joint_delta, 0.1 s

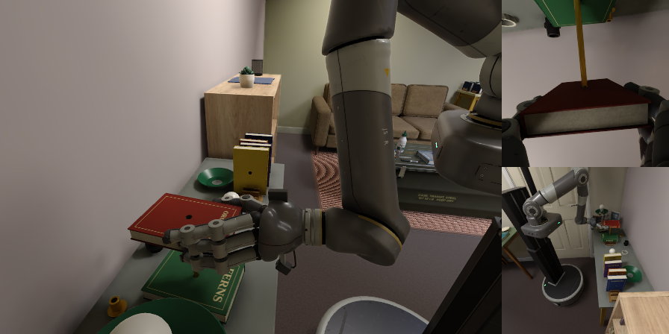R joints -38 62 22 125 72 -118 -56, 496 408 215, 94 31 -15, -29 95 14, 109, tips 0 -68 177, 30 64 179, 0 64 178, -30 96 176. Torso joints 902. Base. Camera 248 660 510, 47 -75 -46, -85 -53 2

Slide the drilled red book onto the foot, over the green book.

R499504498497500498502485t500532499i500472499m500473499r500500500 B500500500
